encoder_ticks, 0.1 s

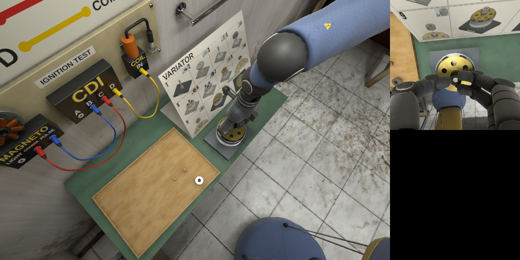R joints 114 38 -116 114 -72 13 -95, 704 -189 107, 1 0 -100, -19 -98 0, 12, tips 0 -20 159, 15 15 160, -15 15 160. Torso joints 580. Base. Camera 643 140 750, 22 -32 -92, -77 -64 4
3350,2475,725,3343,1225,2192,966,12,0,-20,159,15,15,160,-15,15,160,580,0,0,2048

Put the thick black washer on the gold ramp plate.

3348,2475,724,3343,1226,2189,966,0,0,-16,157,15,13,159,-15,13,159,580,0,0,2048
